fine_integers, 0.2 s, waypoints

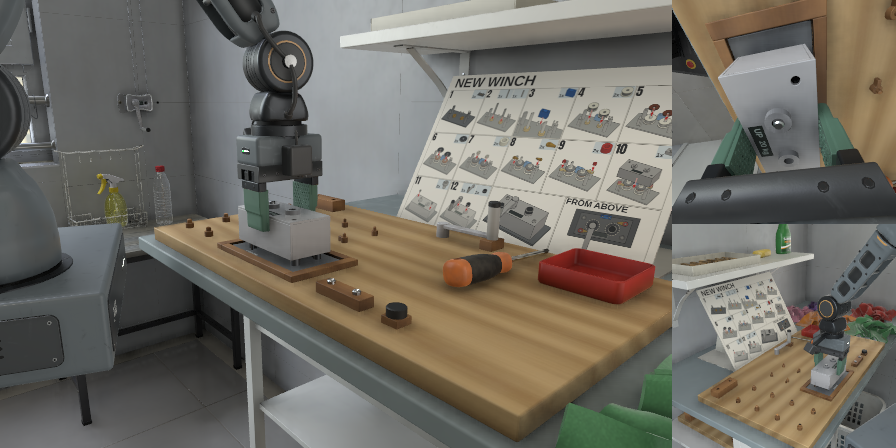R 382 35 76, 0 0 -100, 94 33 0, 60. Camera 234 -589 219, 33 92 -24, 94 -34 0
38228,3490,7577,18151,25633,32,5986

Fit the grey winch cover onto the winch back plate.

38223,3496,7258,18150,25631,35,4997
